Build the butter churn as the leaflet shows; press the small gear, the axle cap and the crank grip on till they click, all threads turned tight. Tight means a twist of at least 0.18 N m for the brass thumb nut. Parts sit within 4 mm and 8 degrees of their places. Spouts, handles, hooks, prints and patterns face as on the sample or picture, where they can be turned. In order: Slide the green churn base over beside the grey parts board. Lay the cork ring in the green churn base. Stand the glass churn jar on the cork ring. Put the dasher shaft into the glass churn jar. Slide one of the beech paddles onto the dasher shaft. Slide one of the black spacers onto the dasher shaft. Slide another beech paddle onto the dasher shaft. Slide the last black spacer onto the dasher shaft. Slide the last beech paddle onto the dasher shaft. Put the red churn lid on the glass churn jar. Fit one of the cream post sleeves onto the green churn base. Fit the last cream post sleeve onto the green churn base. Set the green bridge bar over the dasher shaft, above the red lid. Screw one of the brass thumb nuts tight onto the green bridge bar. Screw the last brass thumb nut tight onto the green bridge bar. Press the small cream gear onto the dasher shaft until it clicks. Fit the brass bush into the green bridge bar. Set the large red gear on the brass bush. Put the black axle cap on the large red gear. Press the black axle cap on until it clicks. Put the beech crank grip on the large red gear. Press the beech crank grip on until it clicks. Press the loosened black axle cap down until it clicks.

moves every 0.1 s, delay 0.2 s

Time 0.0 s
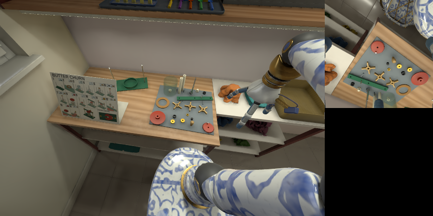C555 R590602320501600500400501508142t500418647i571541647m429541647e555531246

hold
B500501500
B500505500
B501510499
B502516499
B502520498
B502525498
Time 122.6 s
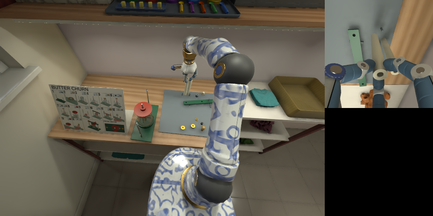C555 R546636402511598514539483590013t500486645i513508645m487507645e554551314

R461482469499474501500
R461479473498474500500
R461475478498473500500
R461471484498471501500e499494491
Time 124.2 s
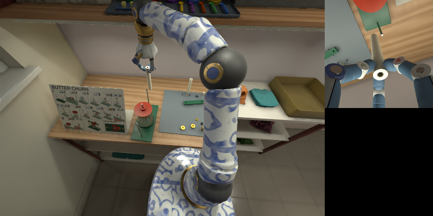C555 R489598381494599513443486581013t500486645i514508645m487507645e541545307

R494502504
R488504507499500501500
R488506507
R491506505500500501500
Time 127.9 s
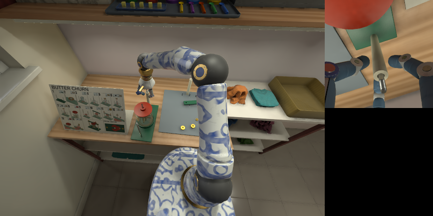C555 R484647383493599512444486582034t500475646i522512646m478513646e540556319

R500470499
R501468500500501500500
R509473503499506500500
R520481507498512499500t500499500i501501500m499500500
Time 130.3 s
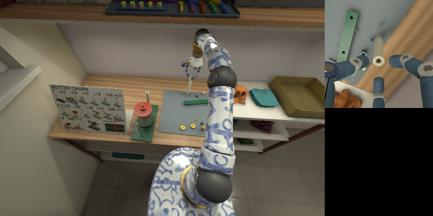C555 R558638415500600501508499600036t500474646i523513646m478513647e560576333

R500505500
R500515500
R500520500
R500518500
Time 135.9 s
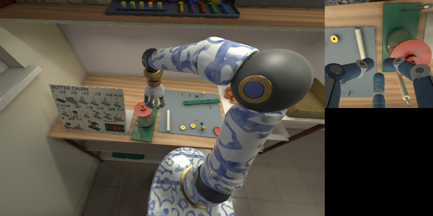C555 R501633345499600498415500552020t500482646i516509646m484509646e549535288

R518546503502478500500t500493500i506503500m494503500e513512524
R518546504502479500500t500497500i502501500m498501500
R518546504501480500500t500494500i506503500m494503500
R517545503501482500500t500491500i509505500m491505500
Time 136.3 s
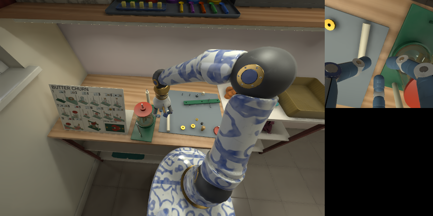C555 R509655346499600499402499521031t500476646i520511646m480511646e554541299

R515539502501487500500t500491500i508505500
R512530502501493500500
R507517501t500498500
R503506500
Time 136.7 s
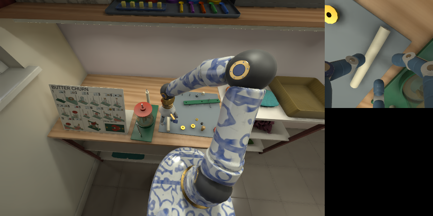C555 R514670347498600500400498504049t500467646i528516646m472516646e557548310

hold
R500499500
hold
hold
R500510501500499499500
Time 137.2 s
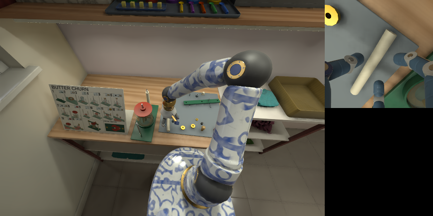C555 R515671347499600500400499504050t500466647i529517646m471516646e557548310

R500520502
R499520502
R500515500
R500508500
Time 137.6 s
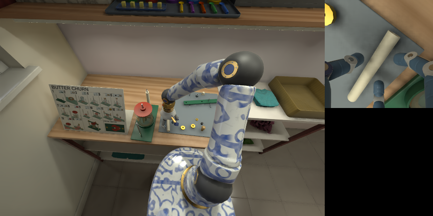C555 R515678347499600500400500503050t500466647i529517646m471516646e555552315

R500502500
hold
Rt500503500i498499500m502499500
Rt500508500i493496500m507496500
Rt500512500i490494500m510494500
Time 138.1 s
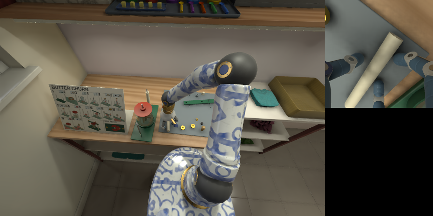C555 R515680347499600500400499503048t500468647i528516646m473516646e555553316

Rt500512500i490494500m510494500
Rt500505500i495497500m504498500
Rt500503498i495497498m505497498
Rt500509495i488493493m512493493
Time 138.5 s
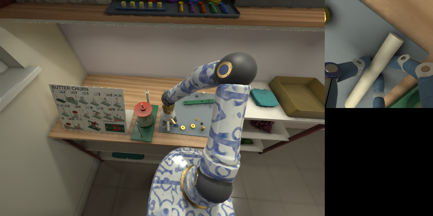C555 R515680347499600500400499503028t500478647i519512647m481511647e555553316

Rt500515492i482489489m518489489
R500498500i485490491m515490491
R500492500t500516493i489490494m511490494
R500484500t500515493i488491493m512490493
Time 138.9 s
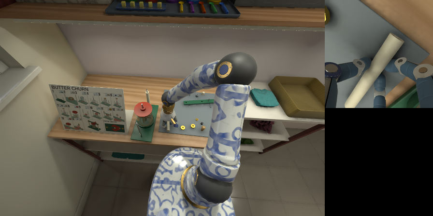C555 R515679347499600500400499503018t500480645i512510643m488510643e555553316

R500480499
R501480499
R501487500i491490494
hold
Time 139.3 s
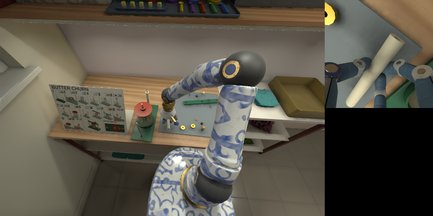C555 R515672347500600500400500503016t500480646i510510643m489509643e556548311

hold
hold
R502495508491509501500
R503491516481518503500
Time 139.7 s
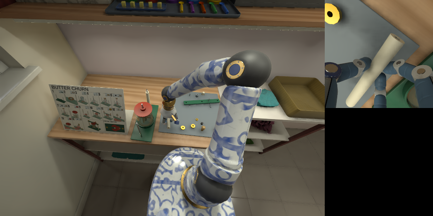C555 R515671347499600500400499503016t500480646i510510643m489509643e557548310

R504488521477521505500e525532528
R505485524476521506500
R507484526477522509500i492489494m510490493
R508485528478522511500
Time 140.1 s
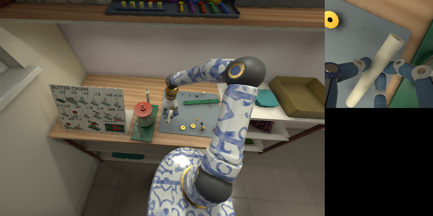C555 R517665356486593466407499537016t500480646i510509643m489509643e566561321

R508486528479522512500
R507487527479522514500i490491494m511491493
R507489525481522516500
R507492522483523518500
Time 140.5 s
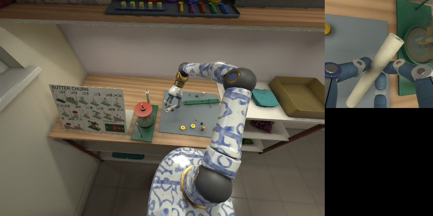C555 R519659367458576450422499563016t500480646i510509643m489509643e574577330

R506495518484523519500
R506496516485522520500
R505498513487522522500
R504499510490523522500
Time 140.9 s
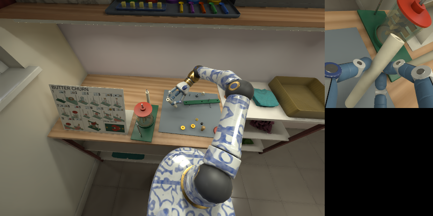C555 R521655375424546455448499586015t500480646i509510643m490509643e585593331

R503500508492522522500
R503501507494520521500
R502501505496512513500
R500500501499504504500
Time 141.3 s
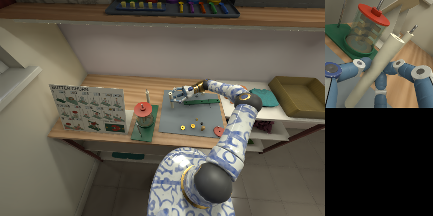C555 R522654381402510481481499598015t500480646i509510643m490509643e599605325

hold
hold
R501507500500500503500i491490493m509491493
R501514499500500505500
